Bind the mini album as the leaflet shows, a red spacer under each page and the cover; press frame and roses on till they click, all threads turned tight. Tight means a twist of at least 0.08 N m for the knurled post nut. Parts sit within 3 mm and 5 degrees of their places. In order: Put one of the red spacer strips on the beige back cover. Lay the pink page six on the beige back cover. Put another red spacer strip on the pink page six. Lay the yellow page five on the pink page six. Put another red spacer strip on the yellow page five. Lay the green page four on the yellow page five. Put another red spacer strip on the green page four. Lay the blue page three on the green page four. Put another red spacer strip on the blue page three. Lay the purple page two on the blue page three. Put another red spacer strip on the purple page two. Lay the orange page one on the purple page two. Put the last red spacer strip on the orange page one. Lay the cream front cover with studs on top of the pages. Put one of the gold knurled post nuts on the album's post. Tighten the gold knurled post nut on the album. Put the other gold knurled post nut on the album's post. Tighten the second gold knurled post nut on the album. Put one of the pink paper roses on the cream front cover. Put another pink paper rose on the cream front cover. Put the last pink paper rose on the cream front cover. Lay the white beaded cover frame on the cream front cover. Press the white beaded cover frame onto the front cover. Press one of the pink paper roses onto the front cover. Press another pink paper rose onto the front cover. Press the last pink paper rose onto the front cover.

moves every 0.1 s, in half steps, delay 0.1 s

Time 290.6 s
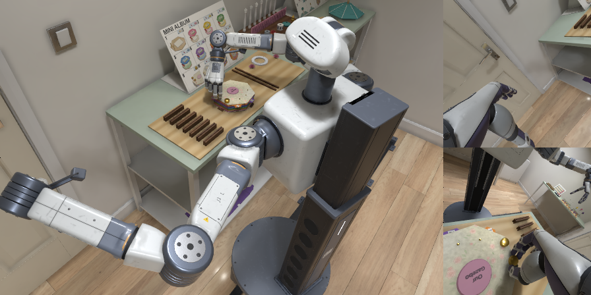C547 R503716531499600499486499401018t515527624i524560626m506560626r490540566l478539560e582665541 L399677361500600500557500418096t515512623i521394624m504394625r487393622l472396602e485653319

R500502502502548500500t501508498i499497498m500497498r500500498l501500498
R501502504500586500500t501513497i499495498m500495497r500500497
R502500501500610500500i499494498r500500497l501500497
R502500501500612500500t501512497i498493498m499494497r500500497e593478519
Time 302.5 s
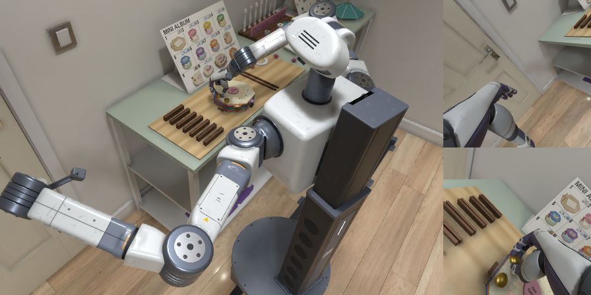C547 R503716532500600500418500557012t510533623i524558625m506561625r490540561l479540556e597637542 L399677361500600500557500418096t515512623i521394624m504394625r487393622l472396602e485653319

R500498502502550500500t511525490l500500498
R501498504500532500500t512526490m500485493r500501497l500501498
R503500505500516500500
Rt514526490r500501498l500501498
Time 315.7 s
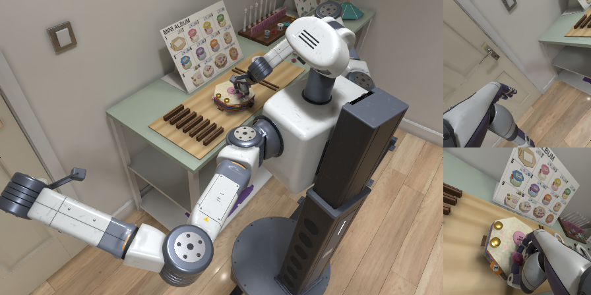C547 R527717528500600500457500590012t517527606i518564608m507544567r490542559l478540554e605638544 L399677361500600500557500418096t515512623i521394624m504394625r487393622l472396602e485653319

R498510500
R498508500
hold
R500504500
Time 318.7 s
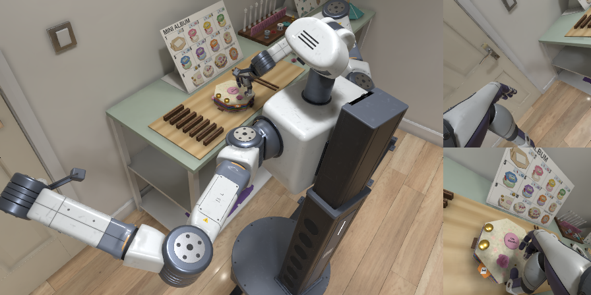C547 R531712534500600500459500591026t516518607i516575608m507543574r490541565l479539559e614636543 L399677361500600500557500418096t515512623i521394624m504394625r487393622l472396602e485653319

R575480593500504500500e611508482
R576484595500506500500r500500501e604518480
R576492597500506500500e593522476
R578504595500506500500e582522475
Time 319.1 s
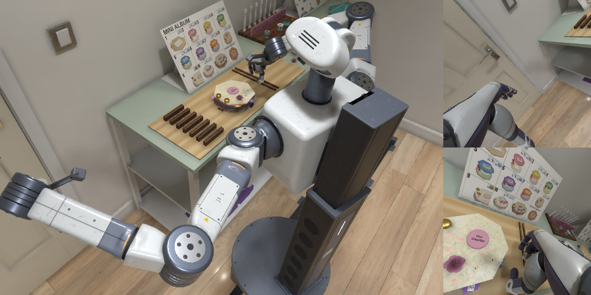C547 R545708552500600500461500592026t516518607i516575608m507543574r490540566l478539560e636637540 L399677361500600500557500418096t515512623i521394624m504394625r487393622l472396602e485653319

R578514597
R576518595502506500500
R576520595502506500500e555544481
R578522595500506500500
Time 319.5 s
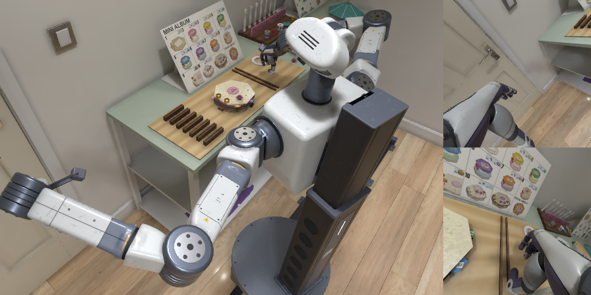C547 R560709571500600500464500593026t516518607i516575608m507543574r490540566l479539560e650642535 L399677361500600500557500418096t515512623i521394624m504394625r487393622l472396602e485653319

R578520595500504500500
R576520595502506500500
R576520595502506500500
R576522595500506500500
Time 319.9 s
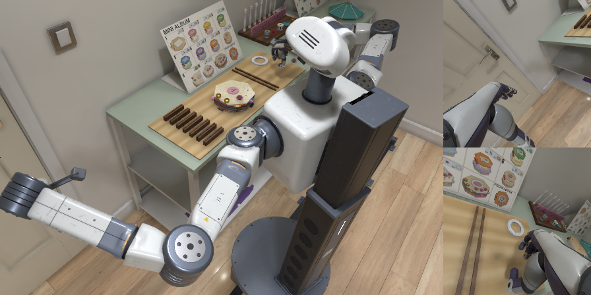C547 R575713590500600500468500595026t516518607i516575608m507543574r490540566l478539560e658649532 L399677361500600500557500418096t515512623i521394624m504394625r487393622l472396602e485653319

R576520595500504500500e502508500
R578520597502506500500e495500503
R575518593502506500500
R570518588
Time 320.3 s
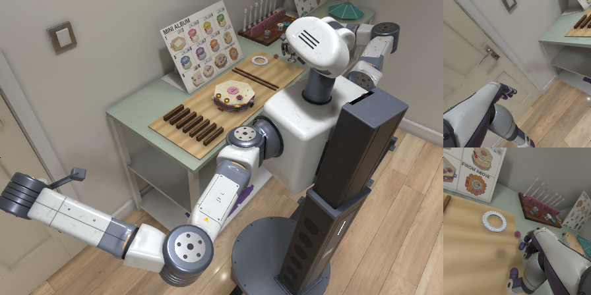C547 R592718611500600500472500596026t516518607i516575608m507543574r490540566l478539560e658651532 L399677361500600500557500418096t515512623i521394624m504394625r487393622l472396602e485653319

R558516575500504500500
R543512554
R523506529
R509502512
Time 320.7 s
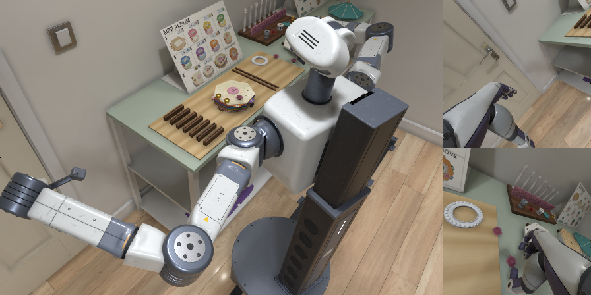C547 R602721623500600499474501597026t516518607i516575608m507543574r490540566l478539560e655652534 L399677361500600500557500418096t515512623i521394624m504394625r487393622l472396602e485653319

hold
hold
hold
R502510500
R502522500
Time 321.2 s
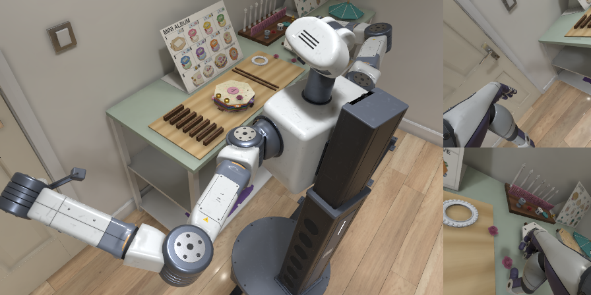C547 R603721625500600500474500597026t516518607i516575608m507543574r490540566l478539560e655653535 L399677361500600500557500418096t515512623i521394624m504394625r487393622l472396602e485653319

R502538500
R500548500
R500548500
R500538500t501505500i501495500e491506504
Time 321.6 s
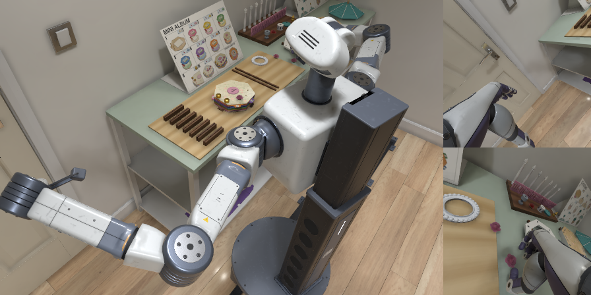C547 R604727625500600500474500597026t516518607i516575608m507543574r490540566l478539560e654655535 L399677361500600500557500418096t515512623i521394624m504394625r487393622l472396602e485653319

R498526500e491500504
R498516500i500495500
Ri500495500
Ri500495500
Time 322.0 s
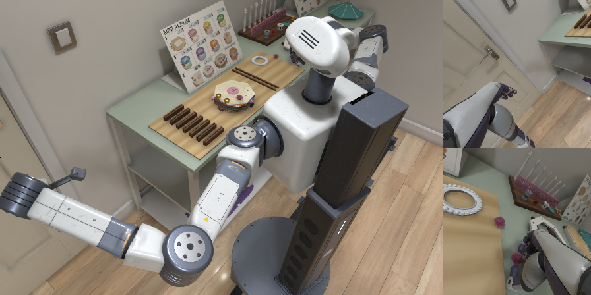C547 R603733625500600500474500597019t517523607i517570608m507543574r490540566l478539560e652656537 L399677361500600500557500418096t515512623i521394624m504394625r487393622l472396602e485653319

Rt500503500i501495500
Rt500504500i500495500
Rt500504500i500495500
Rt500500499i500499499
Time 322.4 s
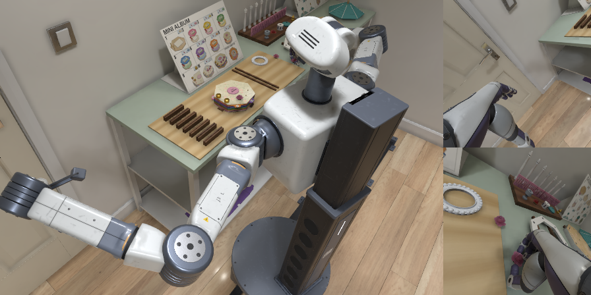C547 R603733625500600500474500597013t517525607i517564608m507543574r490540566l478539560e652656537 L399677361500600500557500418096t515512623i521394624m504394625r487393622l472396602e485653319

Rt500502498i501497497m500500498r500500498l500501498
Rt500505498i501495497m500500497r500500497l501500497
Rm500500497r500500497l501501497
R500496500t501505499i501495499m500500497r500500497l501501497
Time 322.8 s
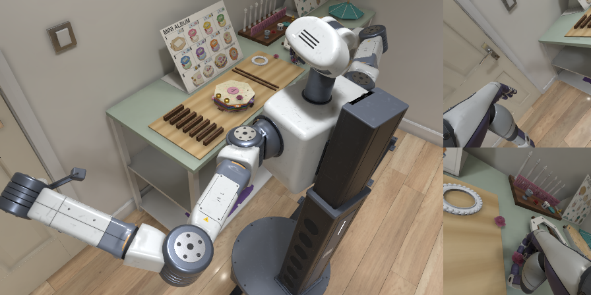C547 R603733625500600500474500597012t517527606i518563607m507543573r490540564l479539558e652656537 L399677361500600500557500418096t515512623i521394624m504394625r487393622l472396602e485653319

R500490500m500500497r500500497
R494478493i501494498m500500497r500500497l500500498
R485466481500496500500m500500497r500500497l500500498
R470462458500490500500
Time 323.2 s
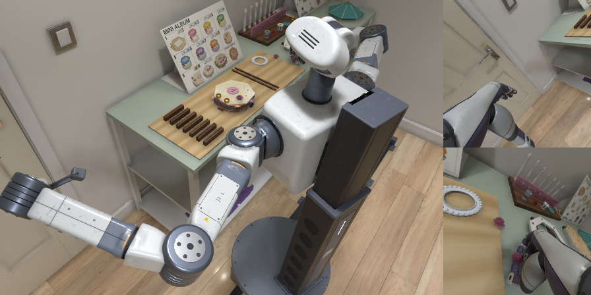C547 R603731625500600500474500597010t518528607i518564608m507543569r490540561l479540555e653655536 L399677361500600500557500418096t515512623i521394624m504394625r487393622l472396602e485653319

R450468436500484500500m500500497r500501497l500501498
R435476417500480500500
R425480407500478500500m500500497l500501498e521488485
R424482405500478500500
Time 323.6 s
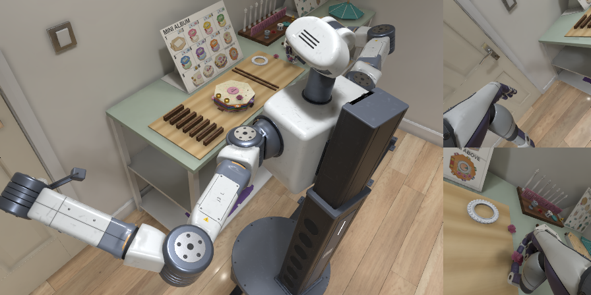C547 R595725613500600500465500594010t518528607i518564608m507544565r490541557l478541552e658653533 L399677361500600500557500418096t515512623i521394624m504394625r487393622l472396602e485653319

R424484403500478500500t499503498m500501498r500501499l500501499
R425484400498476500500
R424482403498476500500
R424484403498476500500e489490507
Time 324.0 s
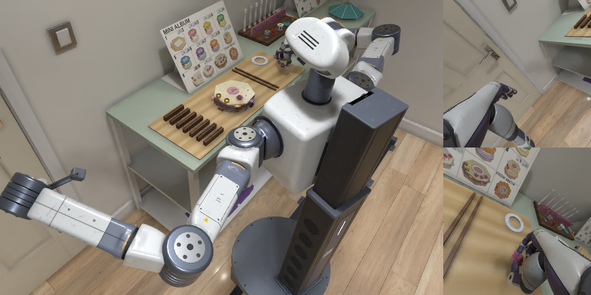C547 R578721592500600501449500586010t517529607i518564608m507544563r490542556l478542551e661652531 L399677361500600500557500418096t515512623i521394624m504394625r487393622l472396602e485653319

R424484403500478500500e482484510
R424484403500476500500
R426484404498476500500
R424484403498476500500
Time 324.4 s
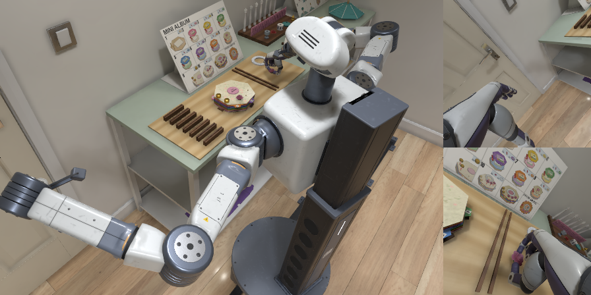C547 R565718576500600501438499579011t517529607i518564608m507544563r490542556l478542551e658650532 L399677361500600500557500418096t515512623i521394624m504394625r487393622l472396602e485653319

R424486403498478500500e454480523
R423490401498478500500
R423494401500476500500
R426502404500476500500
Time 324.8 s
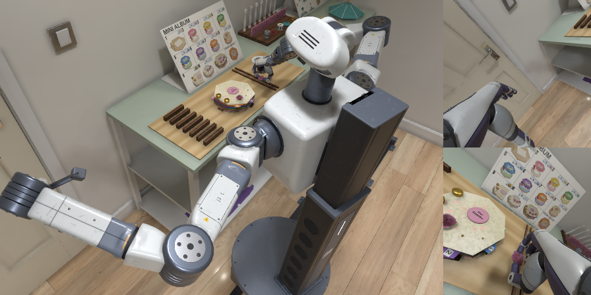C547 R550716556500600500427500568010t517529607i518564608m507544563r490542556l478542551e649647537 L399677361500600500557500418096t515512623i521394624m504394625r487393622l472396602e485653319

R430506410500478500500e424486526
R439506424498482500500
R457504446498488500500
R476502469499492502500
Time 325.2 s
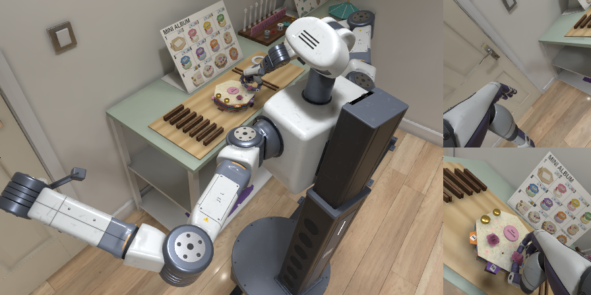C547 R536716537500600500417500556010t517529607i518564608m507544563r490542556l478542551e633644542 L399677361500600500557500418096t515512623i521394624m504394625r487393622l472396602e485653319

R493500487
R500500498
hold
hold
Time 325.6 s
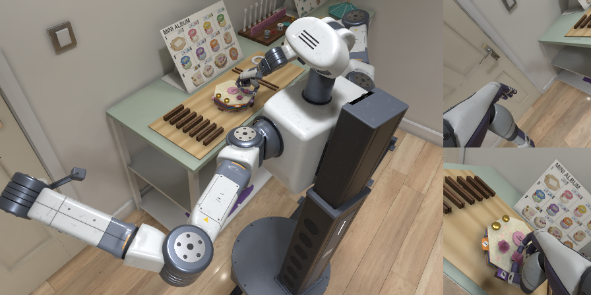C547 R534716535499600500416500554010t517529607i518564608m507544563r490542556l478542551e632644543 L399677361500600500557500418096t515512623i521394624m504394625r487393622l472396602e485653319

R500504500
R500508500
R500512500
R498512500
R498510500
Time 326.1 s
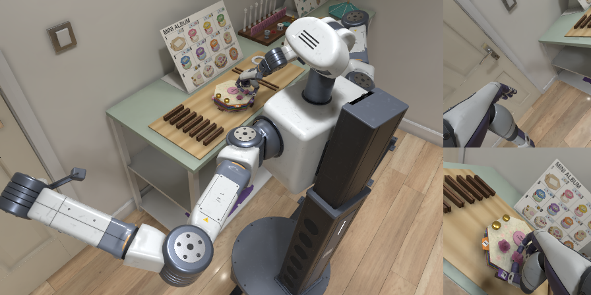C547 R534718535499600500416499554010t517529607i518564608m507544563r490542556l478542551e632645543 L399677361500600500557500418096t515512623i521394624m504394625r487393622l472396602e485653319

R500508500
R500506500
R500504500
R500504500
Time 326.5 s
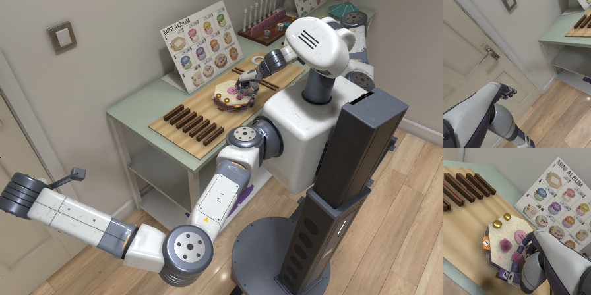C547 R534719535499600500416500554010t517529606i518564608m507544563r490542556l478542551e632646543 L399677361500600500557500418096t515512623i521394624m504394625r487393622l472396602e485653319

hold
R502504500
hold
R500504500
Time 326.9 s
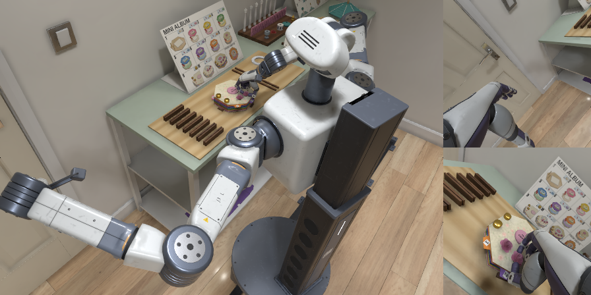C547 R534720535499600500416499554010t517529606i518564608m507544563r490542556l478542551e632646543 L399677361500600500557500418096t515512623i521394624m504394625r487393622l472396602e485653319

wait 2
R500504500t500501499i500497499
Rt500500501i500499500
Rt500498500i500502500
Rt499496500i500504500
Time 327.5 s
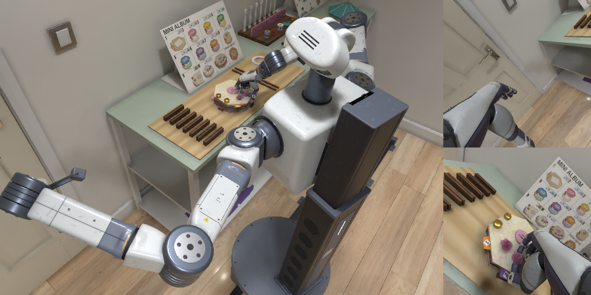C547 R533720535499600500416499554011t518529607i518564608m507544563r490542556l478542551e632647543 L399677361500600500557500418096t515512623i521394624m504394625r487393622l472396602e485653319

Rt499491501i499509500m500499503r500499502l500499501
Rt499491501i499510500m500499506l501497503
Rt500496500i499505500m500500506r500499506l500499504
Rt500500499m500500506r500499504l500499503
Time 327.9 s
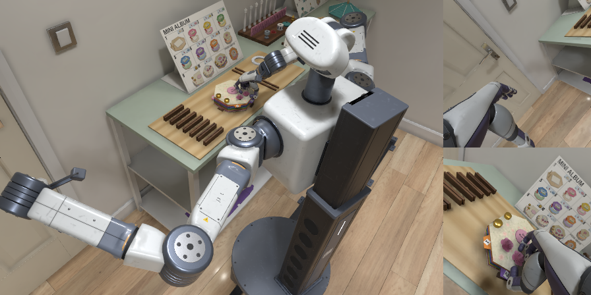C547 R534720535499600500416500554025t516519607i517574608m507543567r490541558l478540553e632647543 L399677361500600500557500418096t515512623i521394624m504394625r487393622l472396602e485653319

R500496500i500499500m500500505l500501504
R500490500m500500504r500500502l501499504
R503478505500502500500r500500502l501499504
R507466513500504500500r500500502
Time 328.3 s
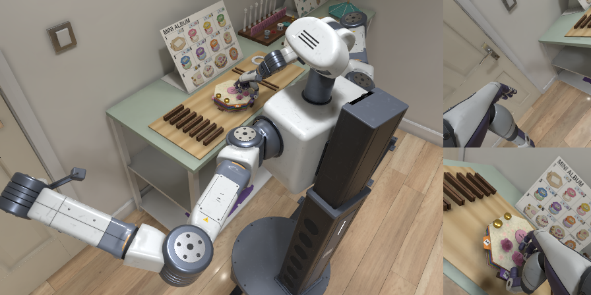C547 R534719535499600500416500554024t517520606i517574608m507544573r490540563l478539558e632646543 L399677361500600500557500418096t515512623i521394624m504394625r487393622l472396602e485653319

R516458533500512500500t500498500i500502500r500500502e526476490
R527458555500520500500m500500501r500500502e534478486
R539460579500528500500
R547468596500534500500
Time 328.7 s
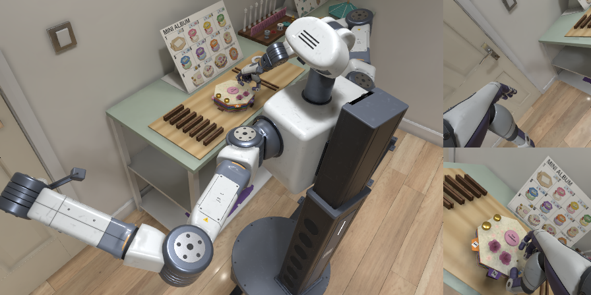C547 R536712541499600500420499560026t517519606i517575608m507544574r490540565l479539560e636643541 L399677361500600500557500418096t515512623i521394624m504394625r487393622l472396602e485653319

R552478607500538500500
R552490609500538500500e532504488
R552502609500538500500e521502491
R554510609500538500500
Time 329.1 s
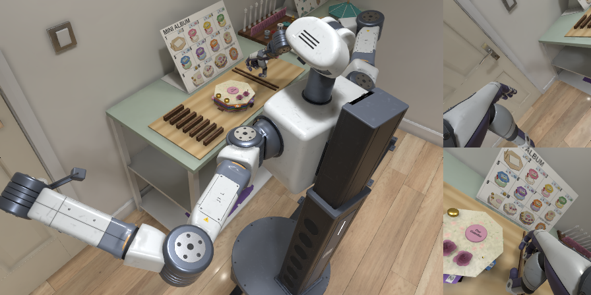C547 R546708560499600500436500577027t517518606i517576608m507544574r490540566l479539560e644643538 L399677361500600500557500418096t515512623i521394624m504394625r487393622l472396602e485653319

R555516611501540498500
R555520612501540498500
R555520612502540500500
R555520611500538500500e487506507
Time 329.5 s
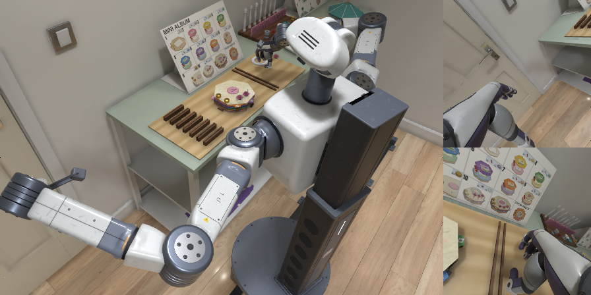C547 R556710582500600500459500591027t517518606i517576608m507544574r490540566l479539560e646645538 L399677361500600500557500418096t515512623i521394624m504394625r487393622l472396602e485653319

R554518609500538500500e479500509
R552520609502538500500
R553520611502540500500
R553520611501540498500
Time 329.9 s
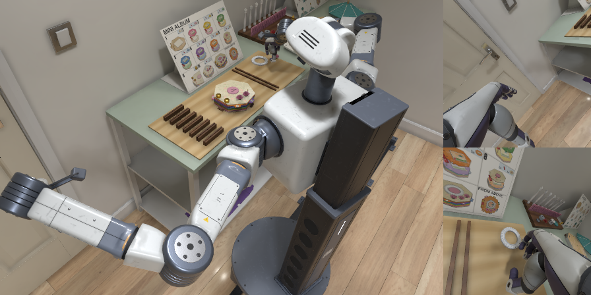C547 R567714603499600499483500599027t517518606i517576608m507544574r490540566l479539560e643646540 L399677361500600500557500418096t515512623i521394624m504394625r487393622l472396602e485653319

R551518605500538498500
R547518594502534500500
R536514576502526500500e454512513
R524510552502518500500
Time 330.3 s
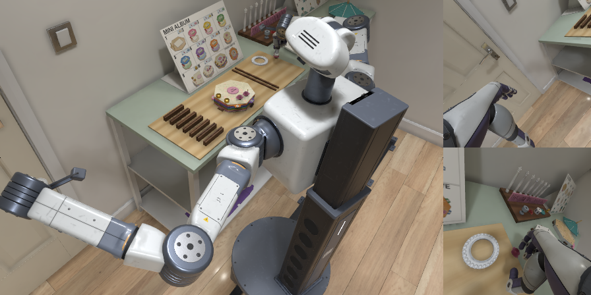C547 R577718624500600499509501600027t517518606i517576608m507544574r490540566l479539560e634650543 L399677361500600500557500418096t515512623i521394624m504394625r487393622l472396602e485653319

R513504530502510500500
hold
hold
hold
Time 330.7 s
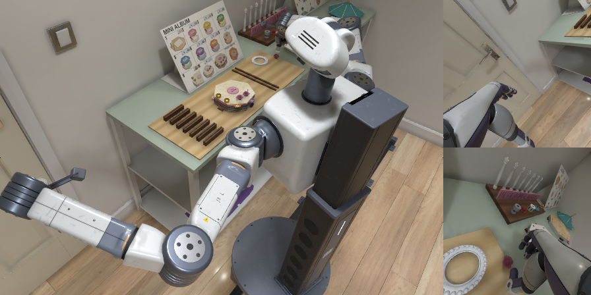C547 R581719631500600500518500598027t517518606i517576608m507544574r490540566l479539560e629651544 L399677361500600500557500418096t515512623i521394624m504394625r487393622l472396602e485653319

R500510500
R500522500
R500538500
R500546500
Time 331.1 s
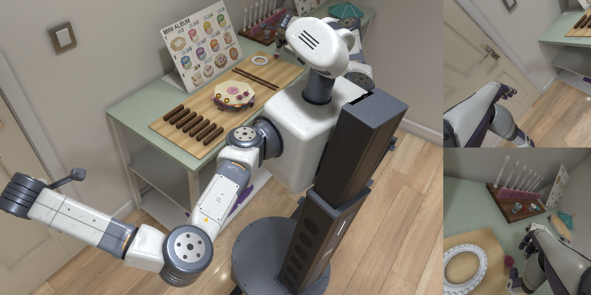C547 R580722631500600500518500598027t517518606i517576608m507544574r490540566l479539560e629652544 L399677361500600500557500418096t515512623i521394624m504394625r487393622l472396602e485653319

R500546500
R498538500t500505500i500495500
R498526500
R500516500i500495500
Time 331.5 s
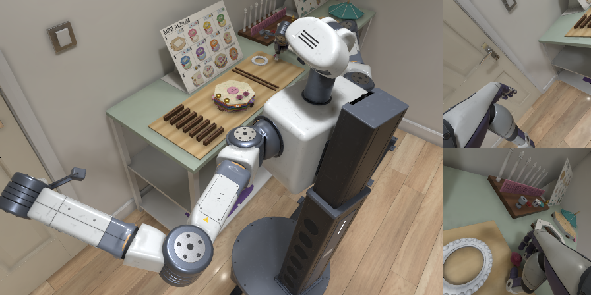C547 R580731631500600500517500598021t517522607i517572608m507544574r490540566l479539560e627657545 L399677361500600500557500418096t515512623i521394624m504394625r487393622l472396602e485653319

Ri501495500
R502502500i500495500
Rt501503500i501495500
Rt501503500i501495500
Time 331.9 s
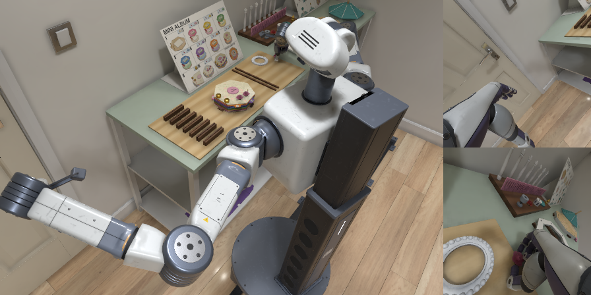C547 R581731631500600500517500598016t517524607i517566608m507544574r490540566l479539560e627657545 L399677361500600500557500418096t515512623i521394624m504394625r487393622l472396602e485653319

Rt501504500i501495500
Rt500499500i500499500
Rt500502499i500498499m500500499r500500499l500500499
Rt500504498i501496497m500500497r500500497l500500497
Rt500505498i501495497l501500497
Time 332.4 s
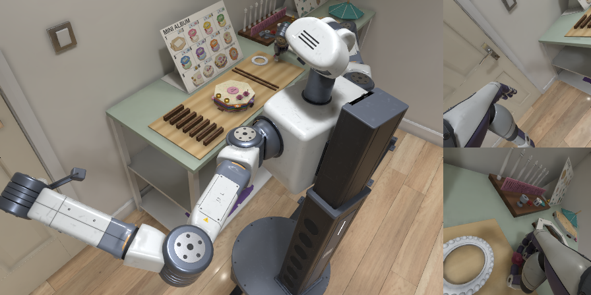C547 R581731631500600500518500598014t517525607i518564608m507544574r490540565l479539559e627657545 L399677361500600500557500418096t515512623i521394624m504394625r487393622l472396602e485653319

R500498500t500505498i501494498m500500497r500500497
R498490500m500500497r500500497l501501497
R497480495500496500500m500500497
R490470482500490500500i501493497m500500497r500500497l500500498e518476496
